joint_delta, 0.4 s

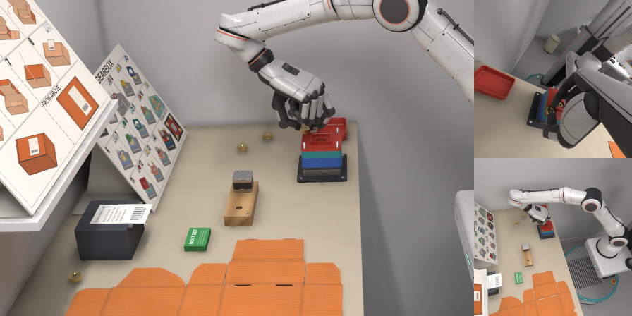R joints 26 41 68 -64 141 113, 510 -280 885, -5 0 -100, -97 22 5, 7, tips 24 46 155, 25 85 157, 9 64 89, -15 61 79, -32 59 72. Torso joints 405. Base. Camera 423 1433 1677, 13 -89 -44, -99 -11 -9

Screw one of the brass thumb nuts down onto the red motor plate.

R595524463734500837493t502506498i501494498m500500500r500500500l501500501 B500500500
